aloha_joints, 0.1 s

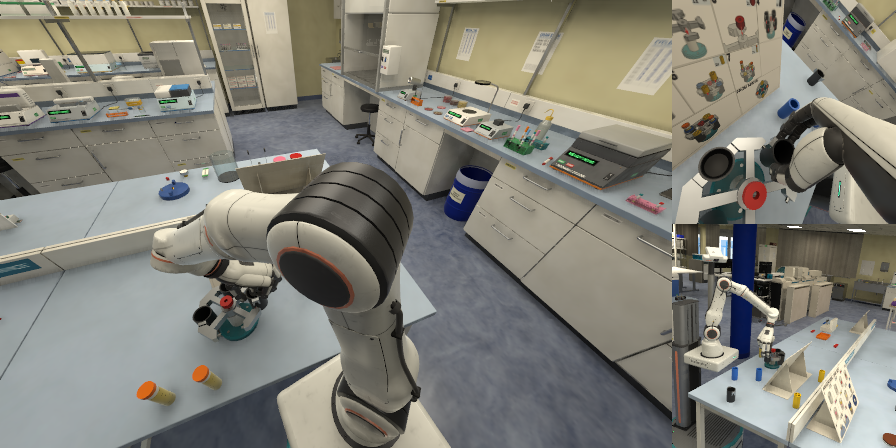R joints -33 6 119 -49 85 107, 447 152 139, -2 17 -99, 5 -98 -17, 44, tips 22 36 176, 34 100 178, 9 101 177, -14 61 79, -31 59 72. Torso joints 537. Base. Camera 13 116 759, 63 -37 -68, -50 -86 0
[-0.580, 0.107, 2.081, -0.854, 1.476, 1.868, 0.32, 0.022, 0.036, 0.176, 0.034, 0.100, 0.178, 0.009, 0.101, 0.177, -0.014, 0.061, 0.079, -0.031, 0.059, 0.072, 0.537, 0.000, 0.000, 0.000]

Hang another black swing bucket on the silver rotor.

[-0.585, 0.131, 2.085, -0.842, 1.442, 1.897, 0.21, 0.024, 0.061, 0.169, 0.032, 0.087, 0.175, 0.008, 0.088, 0.173, -0.014, 0.060, 0.080, -0.030, 0.059, 0.072, 0.537, 0.000, 0.000, 0.000]
